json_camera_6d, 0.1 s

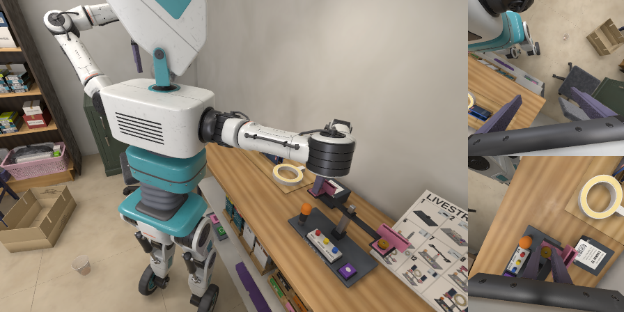R 331 127 830, -6 83 56, 64 -40 66, 25. L -391 -398 990, -6 83 56, -93 -25 27, 128. Base. Camera 720, 6 -83 -56
{"right": {"position": [0.331, 0.127, 0.830], "rotation": [-0.766, -0.394, 0.508, 0.640, -0.397, 0.658], "gripper": 0.025}, "left": {"position": [-0.391, -0.398, 0.990], "rotation": [-0.369, 0.502, -0.783, -0.928, -0.254, 0.274], "gripper": 0.128}, "base": [0.000, 0.000, 0.000]}

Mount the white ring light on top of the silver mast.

{"right": {"position": [0.331, 0.127, 0.830], "rotation": [-0.392, -0.531, 0.751, 0.918, -0.174, 0.357], "gripper": 0.014}, "left": {"position": [-0.390, -0.398, 0.990], "rotation": [-0.368, 0.502, -0.783, -0.928, -0.254, 0.274], "gripper": 0.128}, "base": [0.000, 0.000, 0.000]}
